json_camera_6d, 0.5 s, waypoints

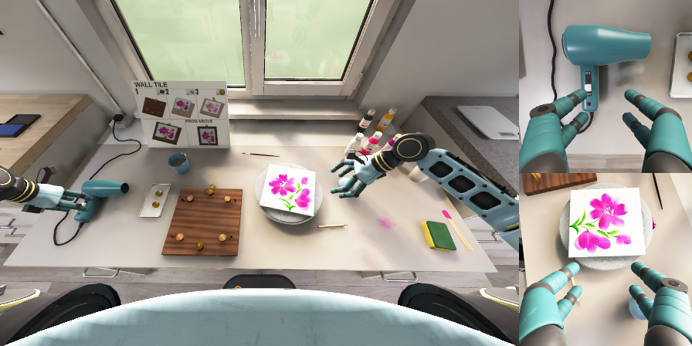R 268 31 587, -46 42 78, 24 -79 56, 69, tips 19 -43 131, 19 42 131, -19 43 131, -19 -43 131. L -630 106 594, 0 39 92, 100 1 -1, 49, tips 19 33 131, 19 -32 131, -19 -33 131, -19 33 131. Base. Head 0 55. Camera 653, 0 -57 -82
{"right": {"position": [0.268, 0.031, 0.587], "rotation": [-0.857, -0.444, -0.261, 0.239, -0.792, 0.562], "gripper": 0.069, "thumb": [0.019, -0.043, 0.131], "index": [0.019, 0.042, 0.131], "middle": [-0.019, 0.043, 0.131], "ring": [-0.019, -0.043, 0.131]}, "left": {"position": [-0.630, 0.106, 0.594], "rotation": [0.008, -0.920, 0.391, 1.000, 0.005, -0.007], "gripper": 0.049, "thumb": [0.019, 0.033, 0.131], "index": [0.019, -0.032, 0.131], "middle": [-0.019, -0.033, 0.131], "ring": [-0.019, 0.033, 0.131]}, "base": [0.000, 0.000, 0.000], "head": [-0.001, 0.960]}

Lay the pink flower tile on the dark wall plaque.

{"right": {"position": [0.255, 0.036, 0.600], "rotation": [-0.857, -0.444, -0.261, 0.239, -0.792, 0.562], "gripper": 0.069, "thumb": [0.019, -0.043, 0.131], "index": [0.019, 0.043, 0.131], "middle": [-0.019, 0.043, 0.131], "ring": [-0.019, -0.043, 0.131]}, "left": {"position": [-0.610, 0.100, 0.587], "rotation": [0.009, -0.920, 0.391, 1.000, 0.010, 0.000], "gripper": 0.070, "thumb": [0.019, 0.043, 0.131], "index": [0.019, -0.043, 0.130], "middle": [-0.019, -0.043, 0.131], "ring": [-0.019, 0.043, 0.131]}, "base": [0.000, 0.000, 0.000], "head": [0.001, 0.959]}
